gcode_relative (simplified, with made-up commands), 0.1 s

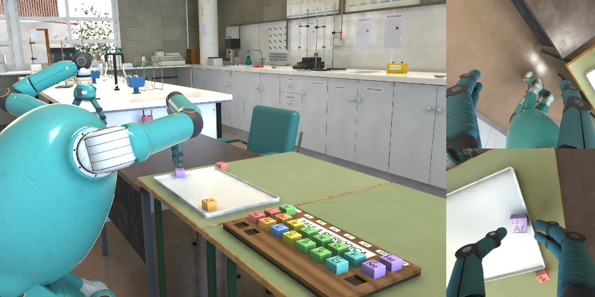R 486 191 827, 0 0 -100, 33 94 0, 45, tips 0 -32 146, 12 30 147, -12 31 146. L 221 462 979, -1 1 -100, 69 -72 -1, 126, tips 0 75 145, 12 -74 147, -12 -74 147. Base. Camera -203 -1269 1251, 51 83 -23, 85 -53 -2

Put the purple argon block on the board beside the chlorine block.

T1 G91 G1 X0.1 Y-0.9 Z-4.9 A0.0 B0.0 C0.0 S45.1
